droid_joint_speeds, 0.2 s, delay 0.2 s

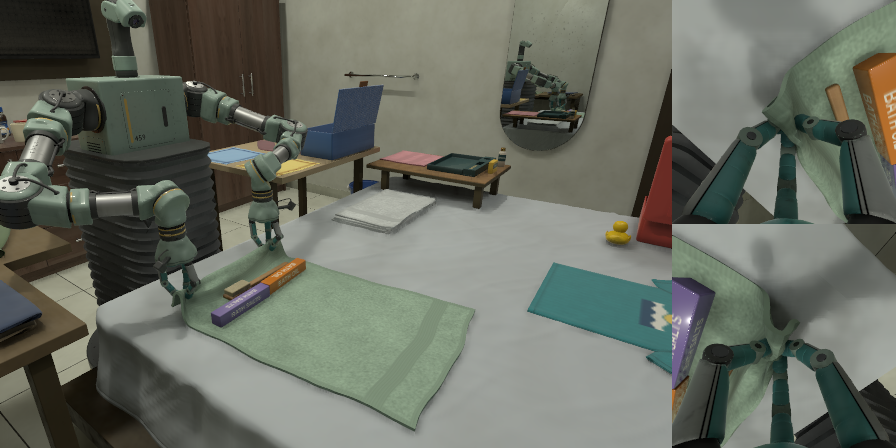R joints 61 44 -78 104 99 -103 -91, 466 -230 53, 1 0 -100, -100 -3 -1, 7, tips 0 -20 144, 6 -2 146, -8 -1 146. L joints 71 26 -94 101 -140 97 49, 459 87 54, 1 0 -100, 100 3 1, 6, tips 0 21 144, 3 4 146, -6 3 146. Torso joints 254. Base. Camera 1279 -788 597, -50 78 -37, 84 54 0

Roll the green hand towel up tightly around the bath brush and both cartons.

[0.03, -0.17, 0.24, -0.36, -0.16, -0.01, -0.26, 0.72, 0.000, 0.000, 0.000, 0.000, 0.000, 0.000, 0.000, 0.000, 0.000, 0.14, -0.09, 0.02, -0.36, -0.01, -0.10, -0.21, 0.70, 0.000, 0.000, 0.000, 0.000, 0.000, 0.000, 0.000, 0.000, 0.000, -0.001, 0.000, 0.000, 0.00]
